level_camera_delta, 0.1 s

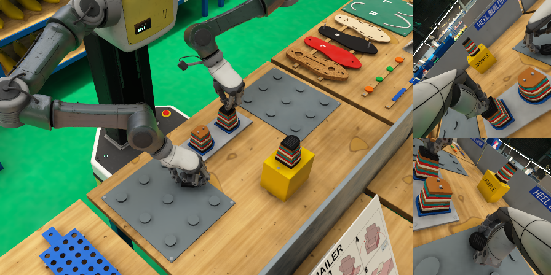R -52 1011 762, 0 100 0, 99 0 -12, 44, tips 14 21 134, 26 81 135, 7 82 135, -11 43 71. L 69 934 989, 9 99 8, -73 1 68, 0, tips 18 -45 134, 25 -53 135, 7 -51 134, -11 -46 63. Base. Camera 1837, 0 74 67, 100 0 0

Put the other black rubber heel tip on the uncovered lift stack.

R501502499500500500492t500503500i500495500m500496500r500500500 L501518503494500508501t502482492i498508497m499505497r500499498 B500500500
